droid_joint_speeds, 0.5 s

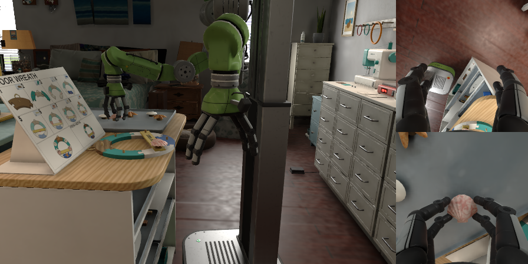R joints -10 -3 52 59 52 -137 -72, 518 -117 43, 0 1 -100, -70 71 0, 42, tips 18 -29 147, 18 30 147, -18 28 146, -18 -28 146. L joints 78 -12 78 47 120 148 -119, 172 619 120, 0 0 -100, 95 33 0, 126, tips 18 74 147, 18 -74 147, -18 -74 147, -18 74 147. Torso joints 762. Base. Camera 297 1309 359, -10 -96 -26, -100 10 1

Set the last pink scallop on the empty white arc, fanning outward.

[-0.49, -0.28, 0.38, 0.02, 0.20, -0.26, 0.24, 0.78, 0.000, 0.000, 0.000, 0.000, 0.000, 0.000, 0.000, 0.000, 0.000, 0.000, 0.000, 0.000, 0.00, 0.00, 0.00, 0.00, 0.00, 0.00, 0.00, 0.00, 0.000, 0.000, 0.000, 0.000, 0.000, 0.000, 0.000, 0.000, 0.000, 0.000, 0.000, 0.000, 0.000, 0.000, 0.000, 0.000]
